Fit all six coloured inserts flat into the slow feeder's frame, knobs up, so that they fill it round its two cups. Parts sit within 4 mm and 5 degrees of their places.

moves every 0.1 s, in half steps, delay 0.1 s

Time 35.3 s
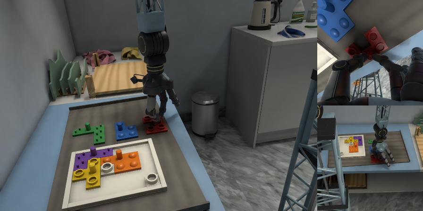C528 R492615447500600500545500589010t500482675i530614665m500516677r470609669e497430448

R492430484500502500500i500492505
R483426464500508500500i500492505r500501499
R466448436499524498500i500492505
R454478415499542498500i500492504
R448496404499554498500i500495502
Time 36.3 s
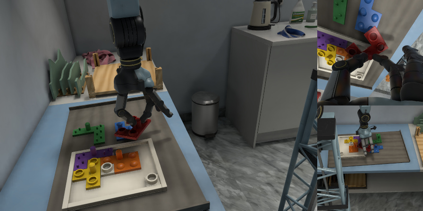C528 R475599413501600500589499546010t500482675i530596675m500516677r470603673e481414417

R453498411500554500500
R458498419500550500500
R459500423500546500500
R464500430502542499500
R467500438502538499500e481504364
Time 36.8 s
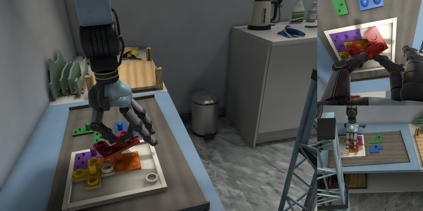C528 R463599389501600500600499496010t500482675i530595676m500516677r470603673e472414389

R466498436502538499500e490506378
R467500438502536499500
R469500437500534500500
R467510431500526500500
R465526432502516499500
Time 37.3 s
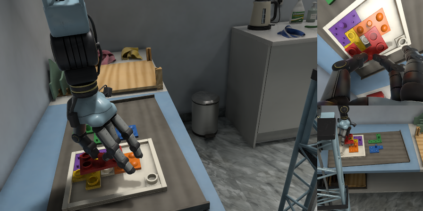C528 R454599372501600500592499461010t500482675i530595676m500516677r470603673e470416355

R473538448502508499500
R487538475
R497528499
hold
hold
